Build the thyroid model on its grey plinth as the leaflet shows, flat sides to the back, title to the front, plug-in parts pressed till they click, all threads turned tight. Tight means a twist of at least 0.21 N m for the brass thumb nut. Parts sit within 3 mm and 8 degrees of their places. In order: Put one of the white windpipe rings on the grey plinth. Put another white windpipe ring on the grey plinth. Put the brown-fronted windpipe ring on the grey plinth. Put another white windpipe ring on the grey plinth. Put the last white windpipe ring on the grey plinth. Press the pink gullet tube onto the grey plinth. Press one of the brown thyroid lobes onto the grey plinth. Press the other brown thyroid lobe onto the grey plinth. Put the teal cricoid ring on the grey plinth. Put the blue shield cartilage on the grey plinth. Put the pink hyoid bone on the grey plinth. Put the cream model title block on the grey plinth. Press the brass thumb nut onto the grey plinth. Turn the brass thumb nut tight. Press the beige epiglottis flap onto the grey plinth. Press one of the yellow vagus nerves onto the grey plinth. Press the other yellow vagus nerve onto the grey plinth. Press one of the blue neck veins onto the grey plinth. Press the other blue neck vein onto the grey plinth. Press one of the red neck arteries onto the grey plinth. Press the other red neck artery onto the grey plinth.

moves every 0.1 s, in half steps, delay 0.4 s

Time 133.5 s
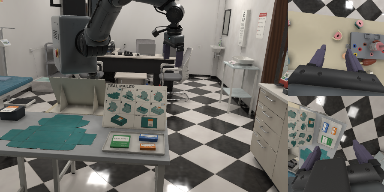C516 R534541541503597523544519412094e479471470 L401630766507585551599500486057e353511715

L395506562501480502500
L399512566502482499500
L400520568503482501500
L411536567503484501500
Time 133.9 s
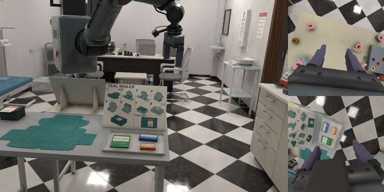C516 R534541541503597523544519412094e479471470 L375631776499585552600500502057e350506712

L429554563503486501500
L453566553503488501500
L477568539503492501500
L491558527503494501500
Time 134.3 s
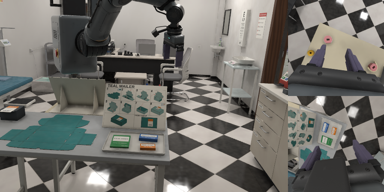C516 R534541542503597523544519412094e479471470 L353635791491585552599500516057e352511714

L497542517
L498524510
L499510503
hold
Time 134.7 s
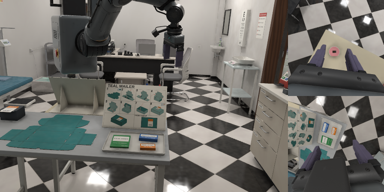C516 R534541542503597523544519412094e479471470 L343649802487584553597500524057e358529718

hold
L502516499
L502532499
L503544496
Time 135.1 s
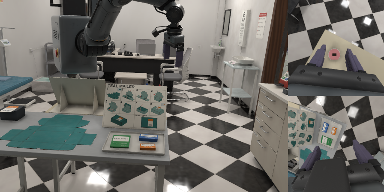C516 R534541541503597523544519412094e479471470 L343653804487584553597500525057e362537718

L501542497500498500500
L499534498
L500524500500500500460
L500512500500500500460
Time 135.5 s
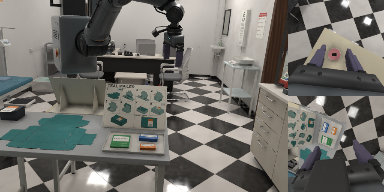C516 R534541541503597523544519412094e479471470 L343658804487584553597500525057e363541718

L500504500500500500460
hold
L503500501500500500460
L502500499500500500490
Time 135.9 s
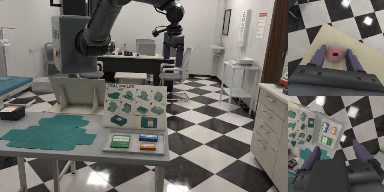C516 R534541541503597523544519412094e479471470 L343665804486584553597500526056e366551716

L500498500500500500490
L503480501500500500490
L509460500500502500500
L535446494500504500500
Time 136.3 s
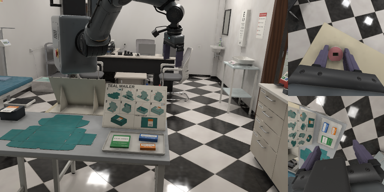C516 R534541542503597523544519412094e479471470 L343665804486584552597500526043e366551716

L567444482497506499500
L593446476497510499500
L605448472497512499500
L609450472497512499500
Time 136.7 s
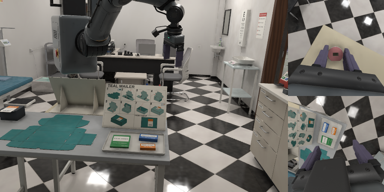C516 R534541542503597523544519412094e479471470 L345659803486584553597500525043e364545718

L609452472498514501500
L612452473500516500500
L612452473499516498500
L609454472499516498500
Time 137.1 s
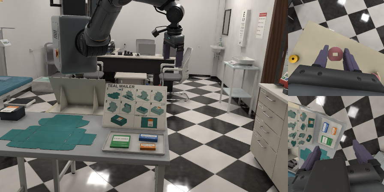C516 R534541542503597523544519412094e479471470 L363648798490584553598500519043e359528719

L611454471500516500500
L611454471500516500500
L611454471500516500500
L611456471500516500500
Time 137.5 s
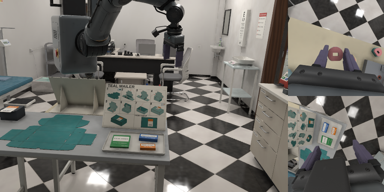C516 R534541542503597523544519412094e479471470 L390636791497585553600500506043e357521718

L611456471500516500500
L611456471500514500500
L609456472500512500500
L607460473500512500500
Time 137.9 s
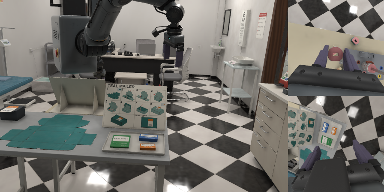C516 R534541542503597523544519412094e479471471 L415625784504585553600500493043e358521718

L601464474502510499500e555528515
L585474477502506499500e554522513
L570484483500506500500
L541506488
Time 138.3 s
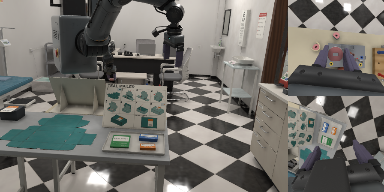C516 R534541542503597522544519412094e479471471 L439615778510584553598500482043e365527721

L518516495
L504514498
L500506500
hold
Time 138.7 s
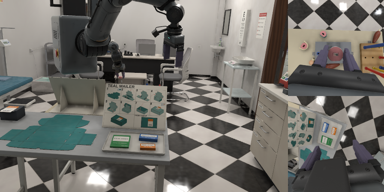C516 R534541542503597522544519412094e479471471 L457611773513584552597500477043e376532724

hold
L498502501502500499500
L498506501503502501500
L499512498
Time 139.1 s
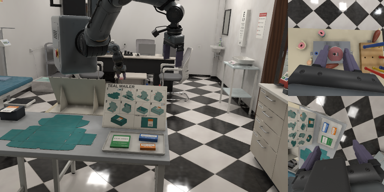C516 R534541542503597523544519412094e479471471 L458613773512584553597500477043e379534724

L500516500500500500500
L500512500
hold
hold
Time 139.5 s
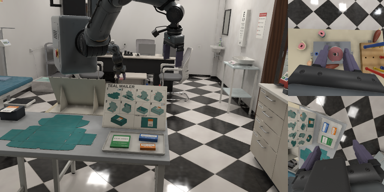C516 R534541542503597523544519412094e479471471 L457614773513584553597501476043e378534724

hold
L500516500
L500534500
L500544500
L498548501
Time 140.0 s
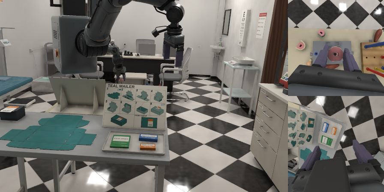C516 R534541542503597523544519412094e479471471 L457616773513584553597500476043e379535724

L499560503
L499572503
L499574503
L499564503
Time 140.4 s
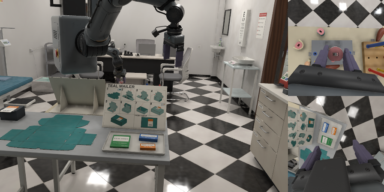C516 R534541542503597523544519412094e479471471 L458621773513584553597500476043e380537724

L499550503
L499532503
L499514503
L500504504
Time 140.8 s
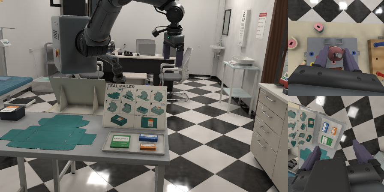C516 R534541541503597522544519412094e479471471 L457638773512584553597500476043e383543723

hold
hold
L499498503500500500513
hold
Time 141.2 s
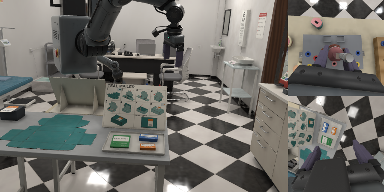C516 R534541541503597522544519412094e479471471 L457646773513584553597500476043e385546722

hold
hold
hold
hold
L502496499
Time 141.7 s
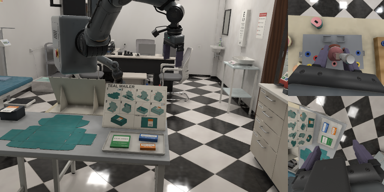C516 R534541541503597523544519412094e479471471 L457646773513584553597500476046e385546722

L501480497
L500464487499498498500
L501468453488494495500
L502482416473486491500
L505496394460478487500
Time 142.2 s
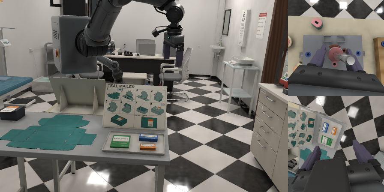C516 R534541541503597523544519412094e479471471 L457645773513584553597500476056e385546722

L511504389450472485490
L523508394445470488500e516504501
L540508401442468491482e534514501
L558506415441466494500e551524499
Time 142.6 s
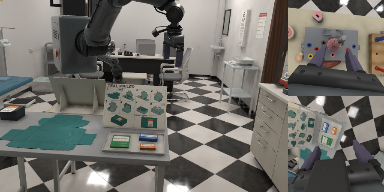C516 R534541542503597523544519412094e479471471 L458639763514588545598494482056e382543723

L572504426442468496500
L583502438445470501500
L584504449450472503500
L575510458461478502500
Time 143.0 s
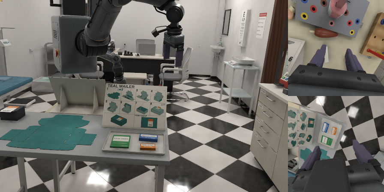C516 R534541542503597523544519412094e479471470 L463640740516598511598483509056e384543723

L555520468472486503500
L531526482484492504500
L513528494
L500518500
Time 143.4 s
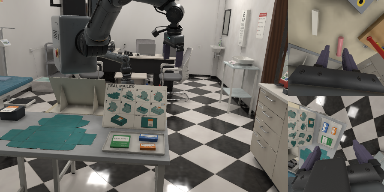C516 R534541542503597522544519412094e479471471 L480641726518595475592492538038e402551721

L498506501500500500500
hold
hold
L500516500
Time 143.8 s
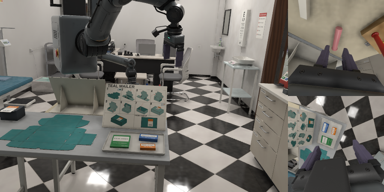C516 R535541541503597522544519412094e479471471 L488646721519591463589500545038e415556716

L501534502
L500546500500498500500
L500550500499498498500
L500550500
